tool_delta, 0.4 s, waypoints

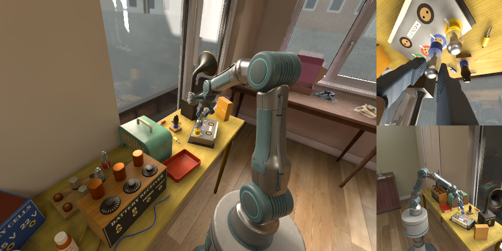R 114 522 901, -14 89 43, -96 -2 -26, 29. Base. Camera 1645, 5 56 83, 100 -9 0

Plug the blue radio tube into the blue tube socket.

R506500510498501501471 B500500500
